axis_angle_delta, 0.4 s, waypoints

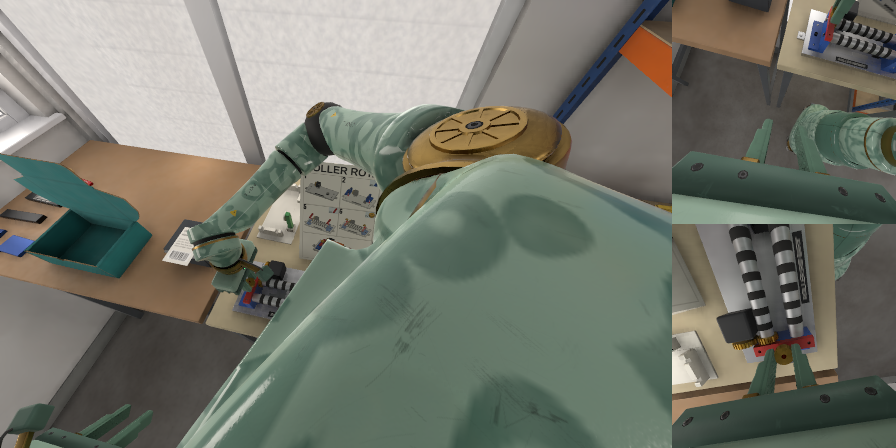R 364 -145 93, 1 0 -100, -34 94 -1, 22. L 339 144 154, 16 -45 -88, -94 -33 0, 32. Base. Head -60 55. Camera 61 -62 671, 29 -49 -82, -86 -50 0

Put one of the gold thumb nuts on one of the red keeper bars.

right position: 0.0 0.0 -1.1; gripper: 0.0
left position: -0.1 0.0 0.0; rotation: -0.08 -0.20 -0.98 0.4
base: 0.0 0.0 0.0
